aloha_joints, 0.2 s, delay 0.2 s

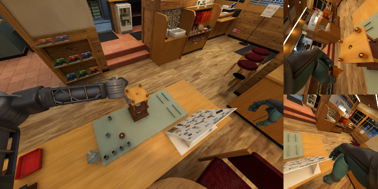R joints 78 84 -65 107 74 -70 31, 536 -458 411, -1 0 -100, 99 -11 -1, 62, tips 15 8 125, 23 85 126, 6 85 126, -10 41 66. L joints 97 49 -99 112 43 -82 48, 592 241 357, 15 49 -86, -98 19 -6, 28, tips 14 -23 124, 24 -68 125, 6 -64 125, -10 -42 56. Torso joints 497. Head 13 52. Camera 234 16 815, 61 13 -78, 22 -98 0
[1.698, 0.861, -1.729, 1.958, 0.758, -1.430, 0.839, 0.29, 0.014, -0.023, 0.124, 0.024, -0.068, 0.125, 0.006, -0.064, 0.125, -0.010, -0.042, 0.056, 1.361, 1.462, -1.143, 1.866, 1.296, -1.228, 0.533, 0.65, 0.015, 0.008, 0.125, 0.023, 0.085, 0.126, 0.006, 0.085, 0.126, -0.010, 0.041, 0.066, 0.497, 0.219, 0.901]

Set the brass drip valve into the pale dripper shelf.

[1.703, 0.534, -1.779, 1.739, 0.712, -1.501, 0.730, 0.14, 0.017, -0.040, 0.120, 0.022, -0.058, 0.123, 0.005, -0.058, 0.123, -0.010, -0.042, 0.056, 1.357, 1.464, -1.145, 1.868, 1.294, -1.222, 0.535, 0.64, 0.015, 0.009, 0.125, 0.023, 0.085, 0.126, 0.006, 0.085, 0.126, -0.010, 0.041, 0.066, 0.499, 0.216, 0.903]
